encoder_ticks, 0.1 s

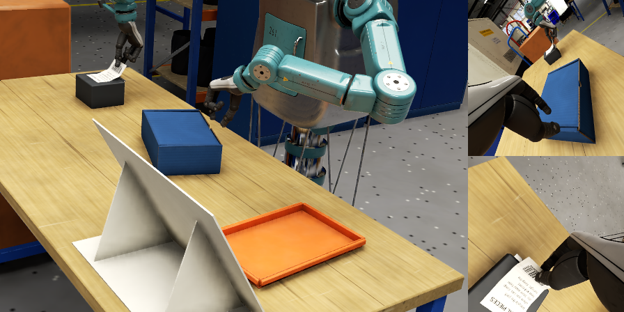R joints 53 70 -52 99 83 -95 -163, 429 -423 114, 47 13 -87, -87 -7 -48, 0, tips 15 41 124, 17 49 125, 6 43 68. L joints 42 59 -44 120 86 -55 -26, 414 166 152, 6 -16 -99, -34 92 -17, 10, tips 15 -29 125, 15 -64 125, 6 -43 74. Torso joints 325. Base. Camera 1255 1562 765, -50 -77 -40, -86 50 9
2648,2842,1457,3174,2987,967,195,0,15,41,124,17,49,125,6,43,68,2529,2719,1544,3411,3022,1418,1749,10,15,-29,125,15,-64,125,6,-43,74,325,0,0,2048

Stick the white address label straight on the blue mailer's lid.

2669,2858,1464,3194,2997,970,201,0,18,70,110,22,21,110,6,43,65,2529,2720,1544,3412,3022,1418,1750,10,15,-29,124,15,-64,125,6,-43,74,325,0,0,2048
